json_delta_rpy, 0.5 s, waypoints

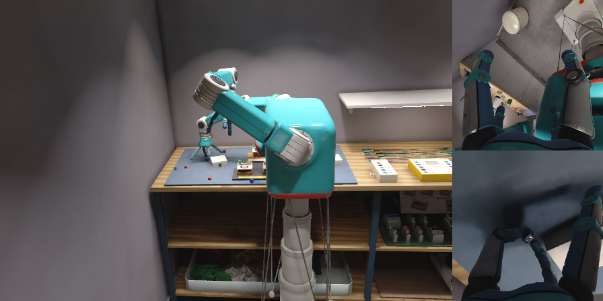R 496 -592 37, 0 0 -100, -49 87 0, 18, tips 0 -15 123, 96 0 108, 0 16 123, -96 0 108. L 272 60 426, 1 50 -87, -1 -87 -50, 126, tips 0 73 123, 73 0 123, 0 -73 123, -73 0 123. Base. Camera 98 1368 864, 13 -92 -37, -99 -11 -7

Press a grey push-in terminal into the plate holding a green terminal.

{"right": {"position": {"x": 0.7, "y": -0.6, "z": -1.9}, "rotation": {"roll": 0.0, "pitch": 0.0, "yaw": 0.1}, "grip": 0.00, "thumb": {"thumb_x": 0.0, "thumb_y": 10.6, "thumb_z": -2.3}, "index": {"index_x": -0.4, "index_y": 0.0, "index_z": 0.3}, "middle": {"middle_x": 0.0, "middle_y": -13.2, "middle_z": -3.1}, "ring": {"ring_x": 0.5, "ring_y": 0.0, "ring_z": 0.7}}, "left": {"position": {"x": -0.1, "y": 0.2, "z": 0.0}}, "base": {"forward": 0.1, "left": 0.0, "turn_left": 0.0}}
